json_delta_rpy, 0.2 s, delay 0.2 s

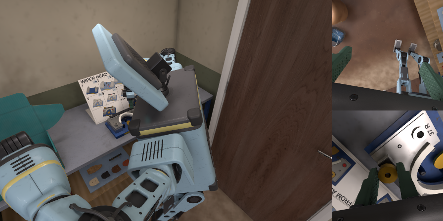R 279 -387 963, 0 0 -100, -26 96 0, 29. L 384 340 1185, 0 0 -100, 0 -100 0, 110. Base. Camera 31 620 1770, 1 -77 -64, -100 -4 3

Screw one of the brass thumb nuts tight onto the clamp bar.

{"right": {"position": {"x": 0.1, "y": -0.1, "z": -0.4}, "grip": 0.01}}
